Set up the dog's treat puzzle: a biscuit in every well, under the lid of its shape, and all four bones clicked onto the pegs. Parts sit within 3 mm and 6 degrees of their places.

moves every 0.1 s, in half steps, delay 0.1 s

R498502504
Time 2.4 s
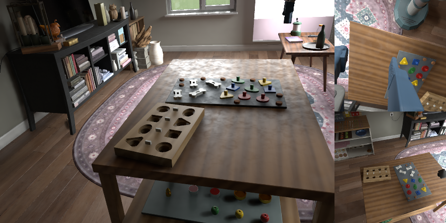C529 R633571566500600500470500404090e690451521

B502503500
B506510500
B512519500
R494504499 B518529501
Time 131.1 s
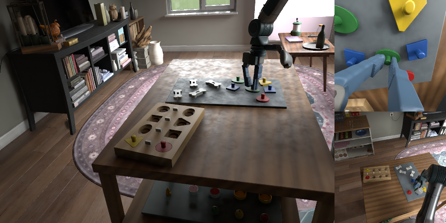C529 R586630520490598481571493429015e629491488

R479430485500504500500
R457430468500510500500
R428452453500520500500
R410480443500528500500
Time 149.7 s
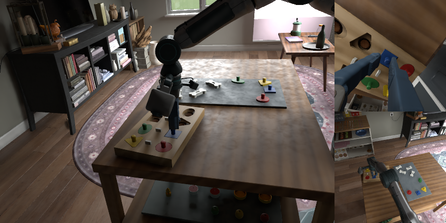C529 R497620436499600493489493401025e584517438

R592482568
R593494570499498503500
R593498570502498503500
R595498570502496503500
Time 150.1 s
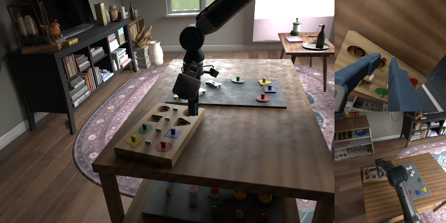C529 R515617450497600493491492401025e595501444

R595496570501496502500
R594496571499498503500
R594498571501498502500
R595498570501498502500
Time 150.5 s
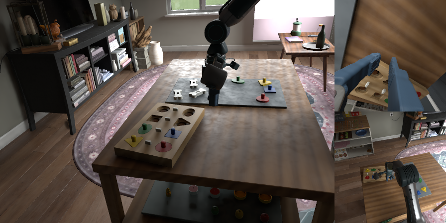C529 R535617465494600493493492401025e607490451

R595498570502498503500
R594498571502498503500
R593498570501498502500
R593498570501498502500
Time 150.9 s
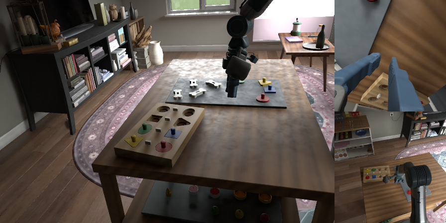C529 R554617480491599493495493400025e618482458

R594498569501496502500
R595498570501496502500
R593498570502498503500
R594498569501498502500
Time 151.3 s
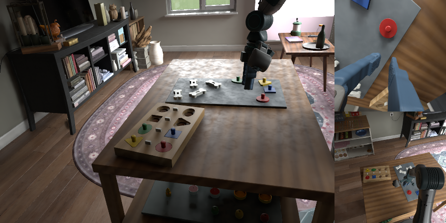C529 R574617494488599493498492400025e629478464

R594498569501498502500
R589500567501498502500
R584500563
R569506551
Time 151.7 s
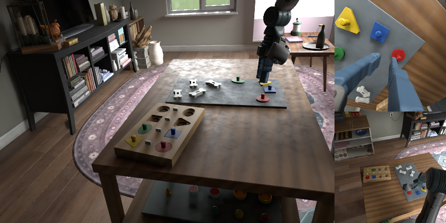C529 R592617508485599492500492400025e639476471

R547516534
R526522519
R511516507
R504508500
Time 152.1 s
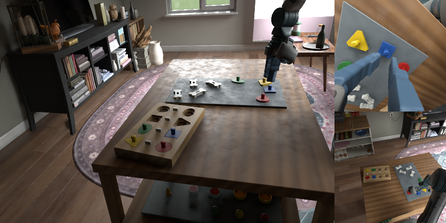C529 R601621515486599493500492400025e643477477

hold
hold
hold
hold
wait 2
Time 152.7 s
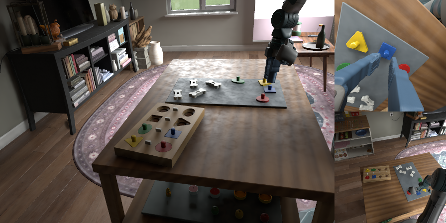C529 R602621515486599493500493400025e642478477

hold
R500498496
hold
R500498496
R501498497
hold
R502500499
R502512499
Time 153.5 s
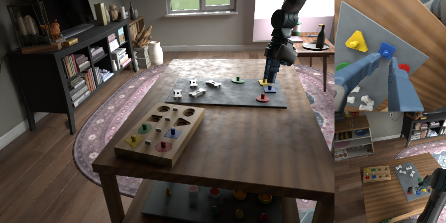C529 R601621515486599493500493400025e642478477

R503528501
R503534501
R502532499501500502500
R501522497
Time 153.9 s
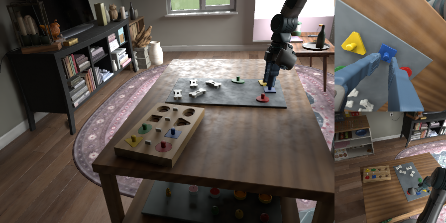C529 R601627515486599493500493400025e639481481

R502514499
R502506499
hold
hold
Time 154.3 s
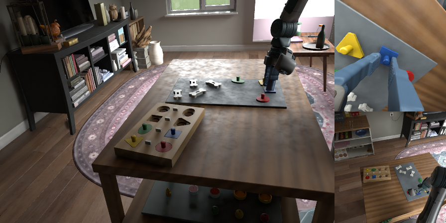C529 R601631515486599493500493400025e638483483

hold
R501498497500500500488
hold
hold
hold
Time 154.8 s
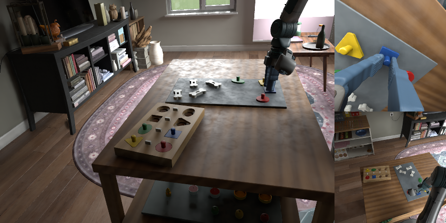C529 R601631515486599493500493400015e638483483

hold
hold
R502472499500500500497
R498448497
R480430487
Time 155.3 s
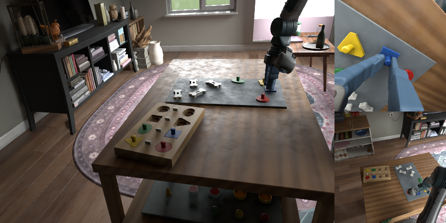C529 R601627516486599493500493400015e638482482

R455432476500502500500
R425454466500504500500
R405482457500504500500
R394498455500504500500
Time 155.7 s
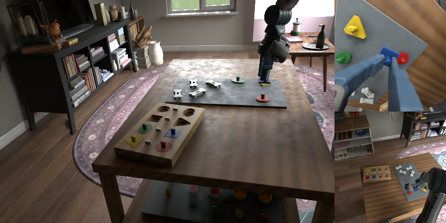C529 R590616510486599494497493400015e640477473

R394500455500506500500
R397498455499506503500
R398498453499506503500
R396496454499506503500
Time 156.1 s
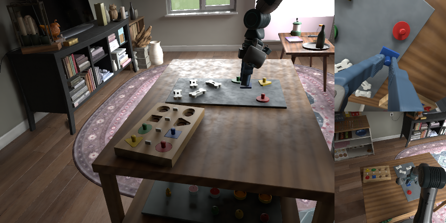C529 R568617502486599495493494400015e629480469

R394498455499504503500
R396498454499504503500
R397498455498506501500
R397498455498506501500
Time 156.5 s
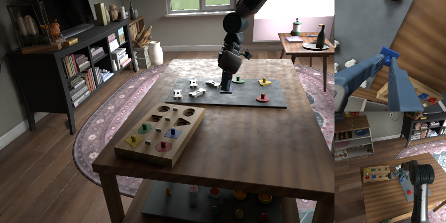C529 R546617492486599495490494401015e618485465

R395498457499506503500
R397498455499506503500
R397496455499506503500
R397498455499504503500
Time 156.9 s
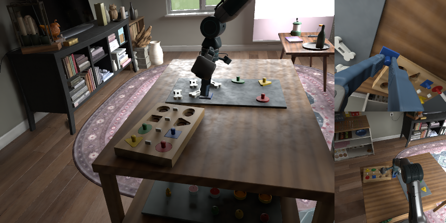C529 R524617483486599495485493401015e606493461

R397498455501504502500
R397498455501506502500
R397496455499506503500
R398496457499504503500
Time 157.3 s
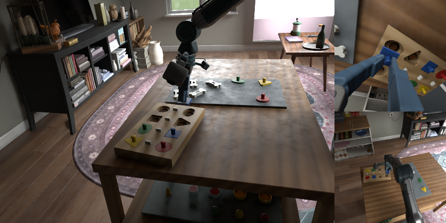C529 R502617474486599496481494402015e594505456

R399498459499504503500
R408506461
R422514469
R450526479
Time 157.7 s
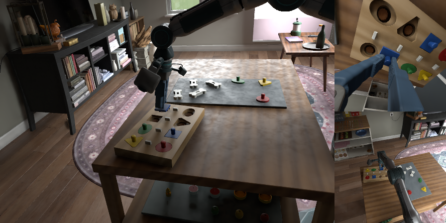C529 R481618466486599496478493403015e582523452

R475532490
R492524495
R500512500
hold
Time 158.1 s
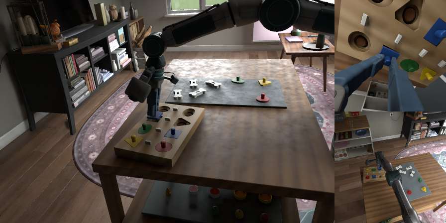C529 R476623464485599496479493403015e577535451

hold
R503498501
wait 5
R506496501
hold
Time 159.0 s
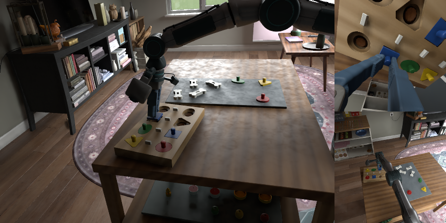C529 R476624464485599496479493403015e577536451

hold
hold
R502500499500502500500
R502502499
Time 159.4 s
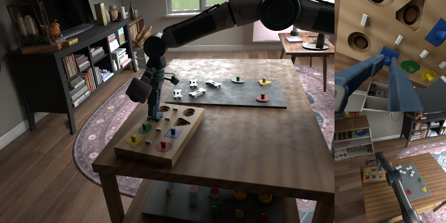C529 R476624464485599496479493403015e577535451

R502506499
R502506499
R503510501
R503508501
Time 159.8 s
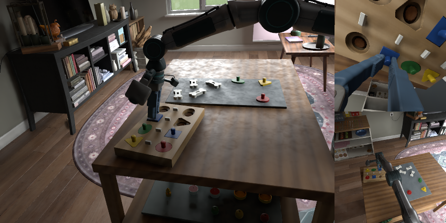C529 R475626464485599497478493403015e577536451

R503506501
hold
R504496500
hold
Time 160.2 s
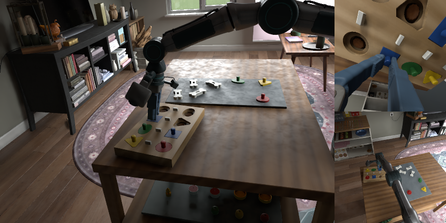C529 R475627464485599496478493403015e576538451

R504496500500500500510
hold
hold
hold
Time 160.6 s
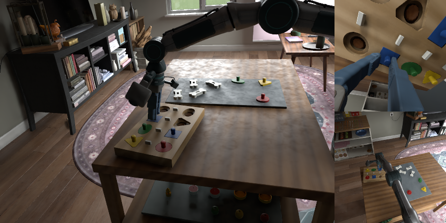C529 R475627464485599497478493403025e576537451

R503494501
R506472501
R514452503
R543446520
R575460538
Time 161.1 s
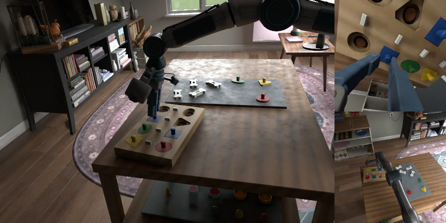C529 R476622464485599497478493403025e578534451

R596476553499500498500
R602490559500500496500
R602500559499500494500
R602500559499500494500
